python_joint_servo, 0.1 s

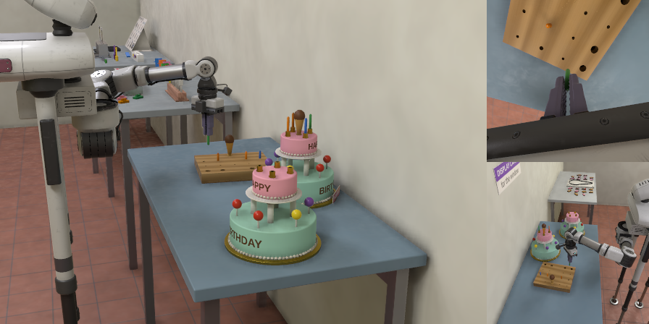R joints -87 104 76 108 73 99 123, 627 236 164, 0 1 -100, 56 -83 -1, 7. Torso joints 551. Base. Camera 148 -1759 709, 28 91 -30, 96 -29 0
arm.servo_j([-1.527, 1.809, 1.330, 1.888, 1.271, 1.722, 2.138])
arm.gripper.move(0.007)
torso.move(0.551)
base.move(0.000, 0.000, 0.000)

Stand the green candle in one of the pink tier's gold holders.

arm.servo_j([-1.461, 1.845, 1.293, 1.957, 1.208, 1.717, 1.990])
arm.gripper.move(0.000)
